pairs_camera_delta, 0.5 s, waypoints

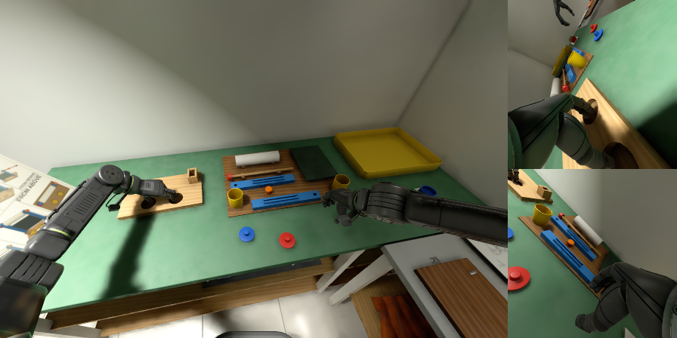R 235 130 576, 0 70 71, -26 -69 68, 45, tips 12 11 105, 17 68 105, 4 68 105, -11 68 102, -23 71 92. L -350 115 727, -5 50 87, -98 13 -13, 70, tips 13 2 104, 20 -80 105, 5 -81 105, -8 -34 55, -18 -33 50. Base. Head 0 45. Camera 624, 0 -71 -71

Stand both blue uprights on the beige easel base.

R: position x=+0 y=+0 z=+0 grip=-1 thumb thumb_x=+0 thumb_y=+0 thumb_z=+0 index index_x=+0 index_y=+0 index_z=+0 middle middle_x=+0 middle_y=+0 middle_z=+0 ring ring_x=+0 ring_y=+0 ring_z=+0 little little_x=+0 little_y=-1 little_z=+0 | L: position x=+12 y=-53 z=-73 rotation rx=-1.3 ry=-4.2 rz=-6.2 grip=+1 thumb thumb_x=+0 thumb_y=+0 thumb_z=+0 index index_x=+0 index_y=-1 index_z=+0 middle middle_x=+0 middle_y=-1 middle_z=+0 little little_x=+0 little_y=+0 little_z=+0 | base forward=+0 left=+0 turn_left=+0.0 | head pan=-0.1 tilt=+0.0
